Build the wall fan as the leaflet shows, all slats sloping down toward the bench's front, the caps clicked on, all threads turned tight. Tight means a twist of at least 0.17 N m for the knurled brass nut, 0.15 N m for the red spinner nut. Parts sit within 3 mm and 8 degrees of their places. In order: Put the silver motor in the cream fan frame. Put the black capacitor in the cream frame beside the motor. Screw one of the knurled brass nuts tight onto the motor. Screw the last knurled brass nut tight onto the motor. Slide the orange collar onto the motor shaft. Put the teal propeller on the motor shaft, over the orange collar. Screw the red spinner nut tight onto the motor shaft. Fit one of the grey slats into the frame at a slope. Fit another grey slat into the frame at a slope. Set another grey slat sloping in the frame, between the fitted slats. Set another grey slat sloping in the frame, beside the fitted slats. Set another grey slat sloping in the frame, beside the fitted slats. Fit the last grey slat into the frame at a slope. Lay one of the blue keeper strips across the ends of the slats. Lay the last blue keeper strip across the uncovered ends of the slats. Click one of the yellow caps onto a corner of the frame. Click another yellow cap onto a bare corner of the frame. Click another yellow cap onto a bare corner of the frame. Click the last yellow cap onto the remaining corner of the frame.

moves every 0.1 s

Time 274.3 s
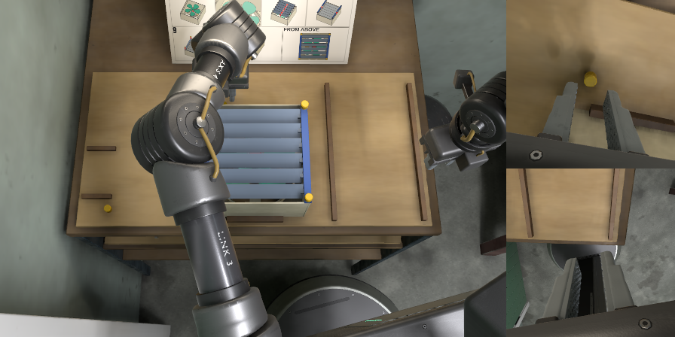C572 R582699319500600500597500526022e642617330 L486747373500600499600500500028e475657314

L500521501e497520503
L500520500e498516502
L500516500
L500509499
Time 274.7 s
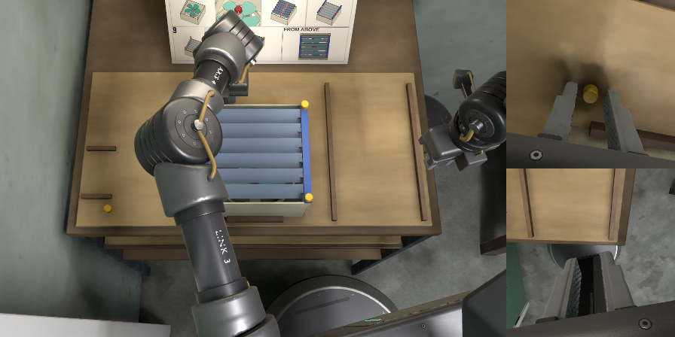C572 R581699319500600500597500526022e642617330 L486755373500600499600500500028e475664315

hold
L500500500
L500500500500500500472
hold
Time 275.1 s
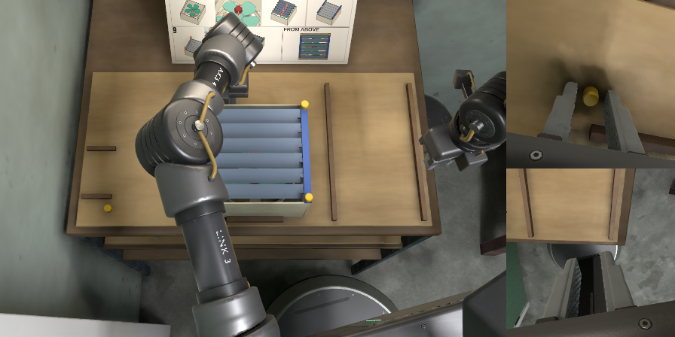C572 R581699319500600500597500526022e642617330 L486756373500600500600500500028e475664315

hold
hold
hold
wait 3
L500488500
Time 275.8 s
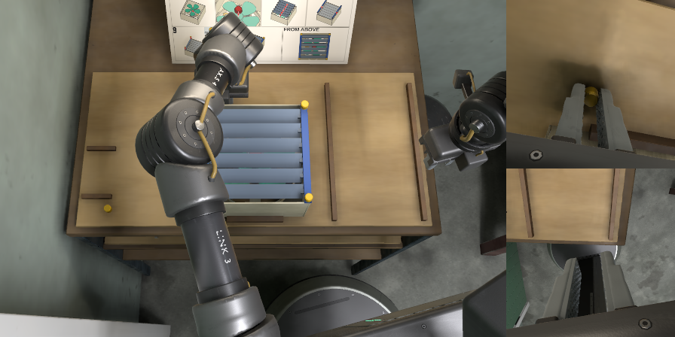C572 R581699319500600500597500526022e642617330 L486756373500600500600500500014e475664315

L500475500500501500500
L499459499500505500500
L498449495500508500500
L494445487500510500500
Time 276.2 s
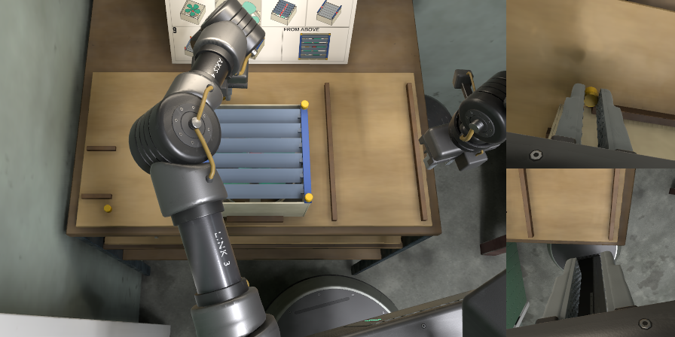C572 R581699319500600500597500526022e642617330 L486744373500600500600500496014e474654313

L489448478500511500500
L485451472499511500500
L485456471499510500500
L489470477499508500500
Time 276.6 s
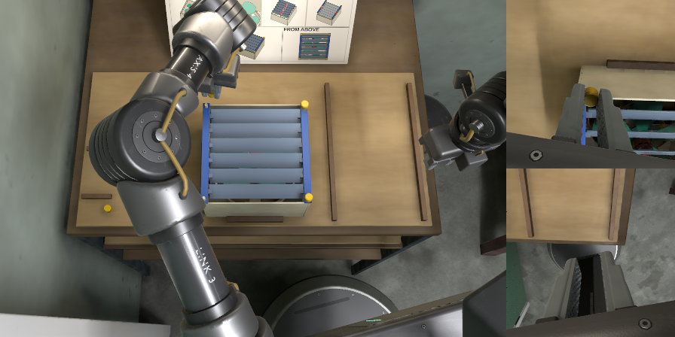C572 R581699319500600500597500526022e642617330 L481721362499600500598501479014e465638303

L493485485499506500500
L496495493
L498499498
hold
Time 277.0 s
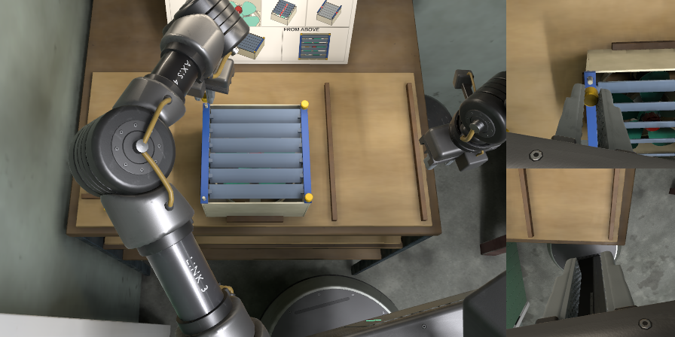C572 R581699319500600500597500526022e642617330 L479717358500600500597500474014e462635300

hold
hold
L500505500
L500511501
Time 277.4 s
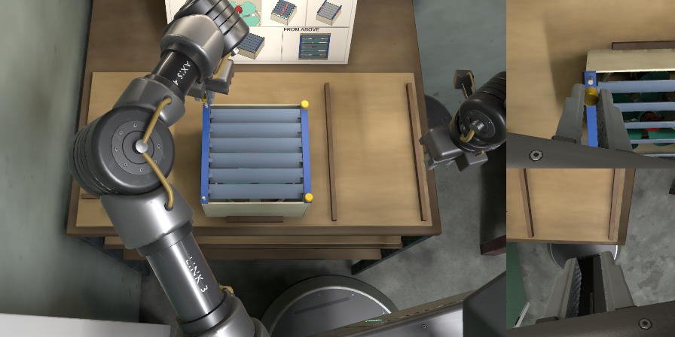C572 R581699319500600500597500526022e642617330 L479717358499600500597500474014e462636300

L500514501
L500513500
L500510500
L500507500
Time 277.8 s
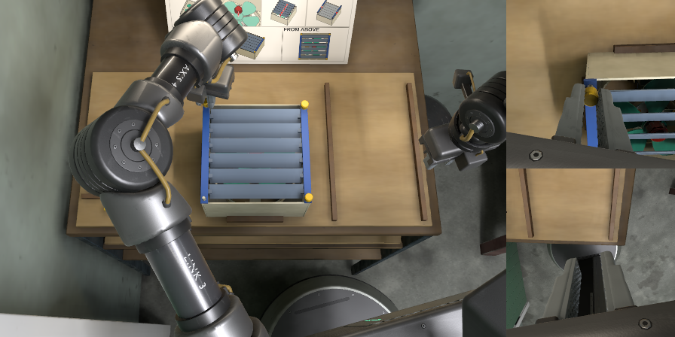C572 R581699319500600500597500526022e642617330 L479723359499600499597500474014e461639301

L500507500
L500509500
L500509500
L500507500
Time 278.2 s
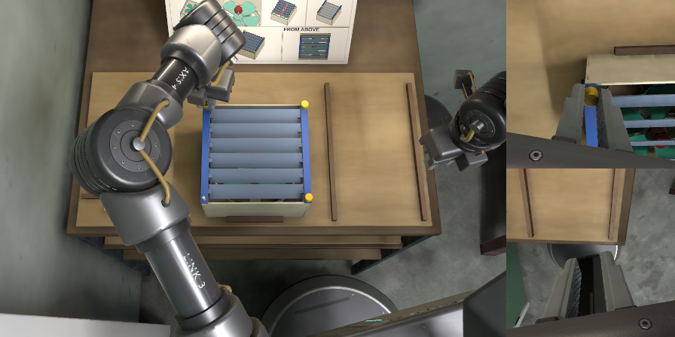C572 R581699319500600500597500526022e642617330 L479725359499600499597500474014e461640301

L500506500
hold
hold
L500502500
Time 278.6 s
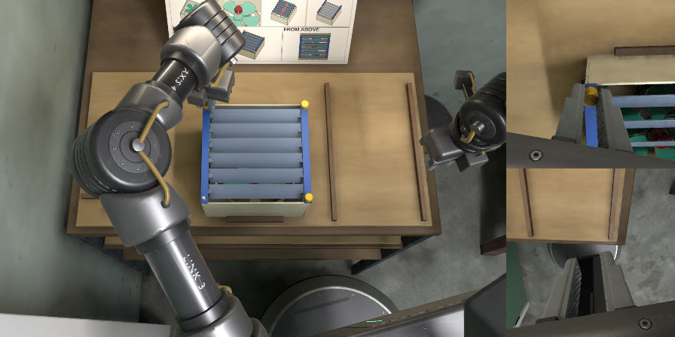C572 R581699319500600500597500526022e642617330 L479725359499600500597501474014e460641301

L500498500
L500497500
R500499500
L500497500501500500500
